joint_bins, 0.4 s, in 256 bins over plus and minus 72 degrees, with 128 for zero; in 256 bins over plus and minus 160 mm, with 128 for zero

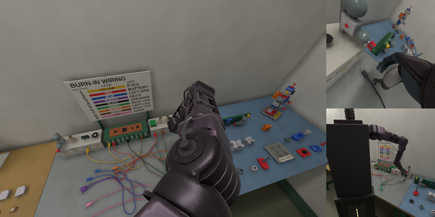R joints 51 73 -122 84 -126 56 -2, 192 -532 76, 8 -7 -99, -68 -73 0, 23, tips 13 21 104, 20 57 105, 5 57 105, -8 34 55, -18 33 50. Torso joints 832. Base. Head -60 46. Camera 90 -73 794, 35 -60 -72, -87 -50 0

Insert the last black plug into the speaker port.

120 120 133 104 158 115 120 83 128 127 128 128 130 128 128 130 128 128 128 128 128 128 128 128 128 128 128 128 128
